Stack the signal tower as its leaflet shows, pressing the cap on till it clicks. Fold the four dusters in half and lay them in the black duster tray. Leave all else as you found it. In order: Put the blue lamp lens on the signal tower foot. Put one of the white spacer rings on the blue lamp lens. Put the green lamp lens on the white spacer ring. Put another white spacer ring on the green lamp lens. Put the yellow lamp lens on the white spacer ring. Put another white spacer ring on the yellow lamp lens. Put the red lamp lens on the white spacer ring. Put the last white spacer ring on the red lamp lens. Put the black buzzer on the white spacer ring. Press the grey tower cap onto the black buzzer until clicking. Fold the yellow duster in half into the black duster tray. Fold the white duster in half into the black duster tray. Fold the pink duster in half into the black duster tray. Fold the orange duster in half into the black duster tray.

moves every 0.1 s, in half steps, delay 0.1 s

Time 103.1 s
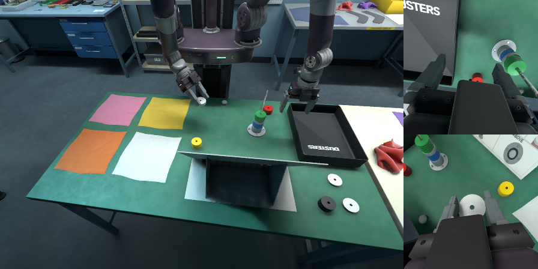C550 R496633414555571456438500422050e463526434 L592638395500600501401500514094e577519425

R564420492
R566432490
R566442490
R567458492
R567470492
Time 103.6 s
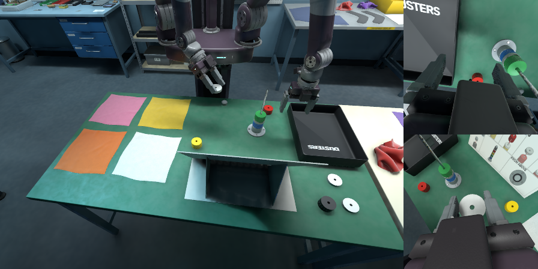C550 R514615411555571456438500422050e473508450 L592638395500600500401500514094e577519425

R569478491
R570482489
R575484488
R580486488
R587486488
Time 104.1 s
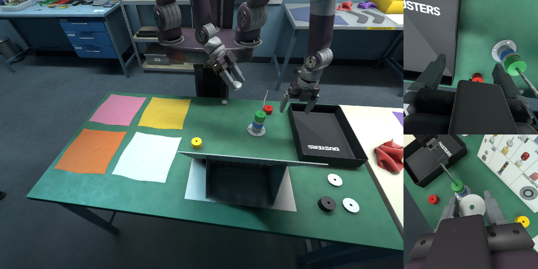C550 R534611407555571456438500422050e482507455 L592638395500600500401500514094e577519425

R590488488
R593490485
R593492485
R576494490
R553494494
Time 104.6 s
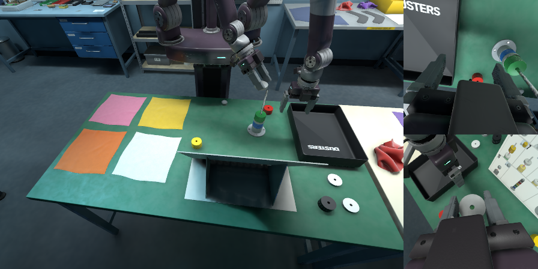C550 R561609402555571456438500421050e496512455 L592638395500600500401500514094e577519425

R524496497
hold
hold
hold
hold
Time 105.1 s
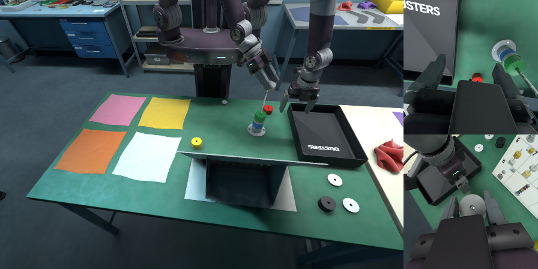C550 R564608402556570456438500421050e498513455 L592638395500600500401500514094e577519425

hold
hold
R497498500
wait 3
R497500503
R497502503
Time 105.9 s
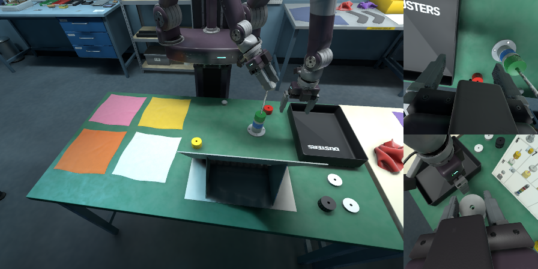C550 R564609401556571456438500421050e498514454 L592638395500600500401500514094e577519425

R497506503
R498506504
R498508504
R497508503
R498508501
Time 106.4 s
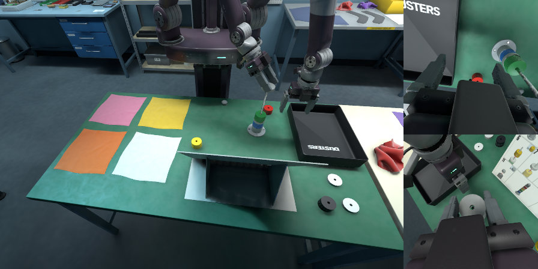C550 R564611402556571456438500421050e498515454 L592638395500600500401500514094e577519425

R498510501
R497510503
R497512503
R497514503
R500514503
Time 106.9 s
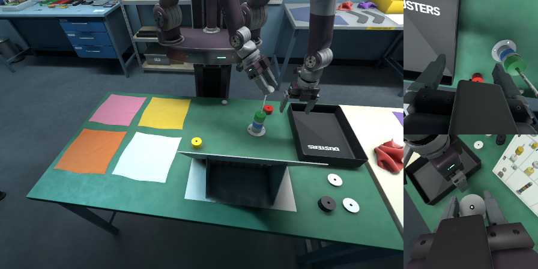C550 R564614402556571456438500421050e500517453 L592638395500600500401500514094e577519425

hold
R497500503
hold
hold
R498512501
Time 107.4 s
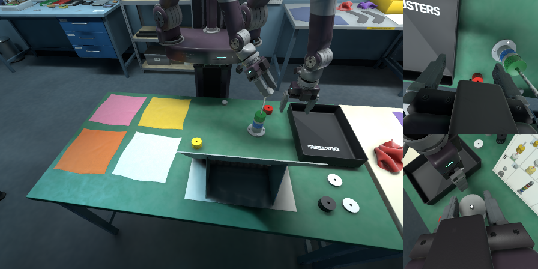C550 R564616402556570456438500421050e500518452 L592638395500600500401500514094e577519425

R498526501
R498538501
R498546504
R498552504
R497552503
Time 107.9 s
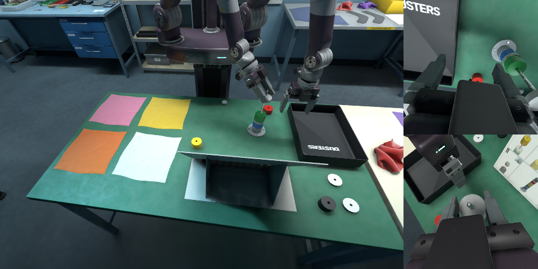C550 R564626402556571456438500421050e504524449 L592638395500600500401500514094e577519425

R498552501
R497552503
R497552503
R497550503
R498540504
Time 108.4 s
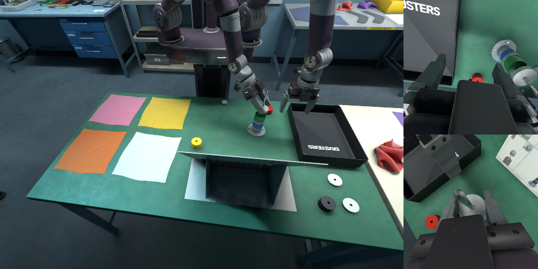C550 R564641402556571456438500421050e509535446 L592638395500600500401500514094e577519425

R498526504
R497512503
hold
hold
R498498501500500500540
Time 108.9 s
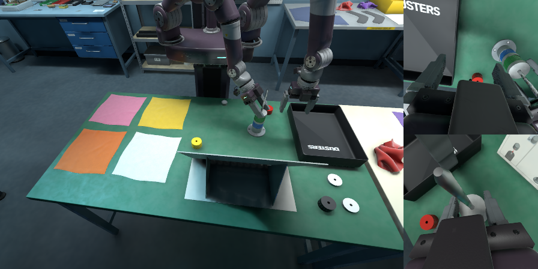C550 R564646402556570456438500421050e510541444 L592638395500600500401500514094e577519425

R498498501500500500540
R500498503500500500526
hold
R494498505
R478498517
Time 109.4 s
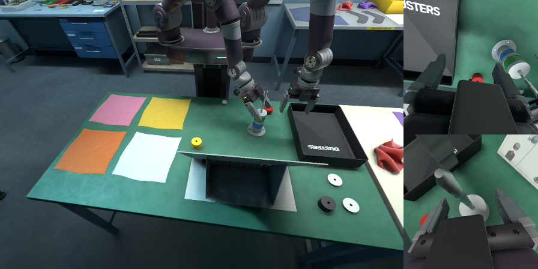C550 R564646402556571456438500421094e510541444 L592638395500600500401500514094e577519425

R459498533
R443498547
R434498549
R440502534500502500500e490490498 Le500502500
R447504512500506500500
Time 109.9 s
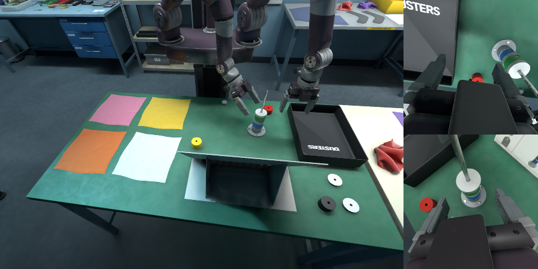C550 R551645411556571456438500421094e507537446 L592638395500600500401500514094e577519425

R439510484500510500500
R425514462500516500500
R410520448500522500500
R405520442500524500500
R405522445500524500500
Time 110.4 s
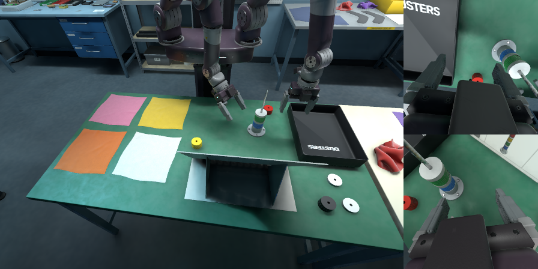C550 R532649403549571449428500431094e500539439 L592638395500600500401500514094e577519425

R407522451500524500500
R411522458498522501500
R413524464498522501500
R414526469498522501500
R414528471500522500500
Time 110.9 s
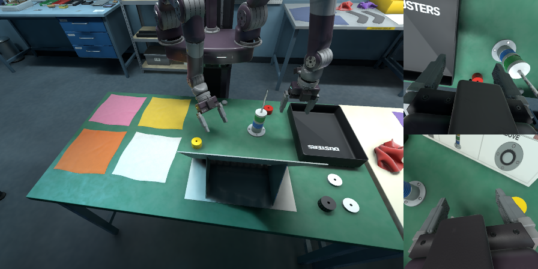C550 R508656391538571440415501447094e486545427 L592638395500600500401500514094e577519425

R413528473500522500500
R414530477498522501500
R430524484498518501500
R453516488498512501500
R476508494
